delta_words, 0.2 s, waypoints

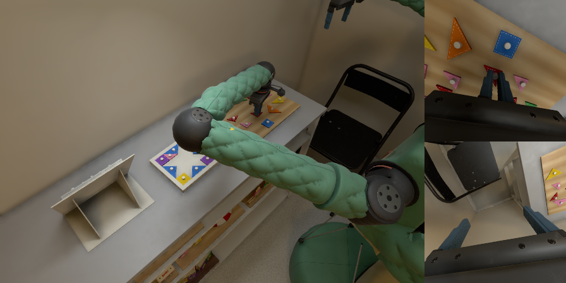R 550 606 1246, 0 100 0, -81 0 -58, 110. L 198 869 943, 0 100 0, -54 0 -84, 11. Camera 912, 0 75 66, 100 1 0

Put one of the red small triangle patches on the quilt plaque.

R right 0 tipaway 0 L left 9 up 22 near 10 close 2
